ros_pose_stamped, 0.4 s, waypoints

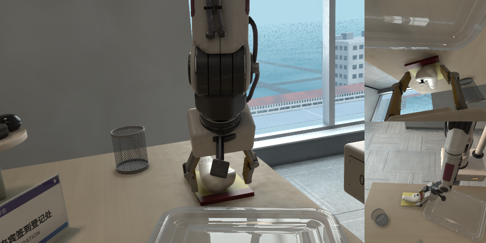R 295 -266 38, -11 -56 -82, 99 -14 -4, 90. Camera 469 354 325, -17 -95 -25, -97 20 -10
pose: {position: {x: 0.2955, y: -0.2664, z: 0.0379}, orientation: {x: 0.716, y: 0.631, z: -0.237, w: 0.180}}
gripper: {position: 0.0905}

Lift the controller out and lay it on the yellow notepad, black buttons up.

pose: {position: {x: 0.2972, y: -0.2593, z: 0.0504}, orientation: {x: 0.716, y: 0.631, z: -0.239, w: 0.181}}
gripper: {position: 0.0980}
